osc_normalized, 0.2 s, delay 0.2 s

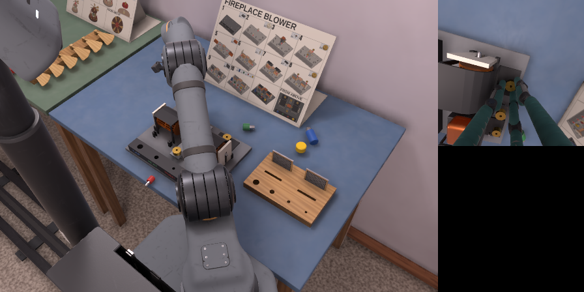R 482 480 41, -1 0 -100, 53 85 0, 25. Base. Camera -145 -198 940, 49 43 -76, 63 -78 -3

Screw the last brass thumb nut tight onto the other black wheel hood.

[-0.003, 0.001, -0.001, -0.006, -0.002, -0.707, 0.70, 0.000, 0.000, 0.000]
